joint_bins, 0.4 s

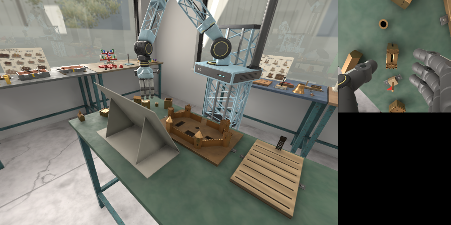R joints 45 39 40 123 -43 32 -51, 580 -103 117, 0 4 -100, 23 97 4, 70, tips 0 -47 176, 30 45 178, 0 46 178, -30 45 178. Torso joints 608. Base. Camera 948 793 483, -46 -75 -47, -86 51 3

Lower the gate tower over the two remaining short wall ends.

124 133 122 126 125 124 133 117 128 128 128 128 128 128 128 128 128 128 128 128 128 128 128 128
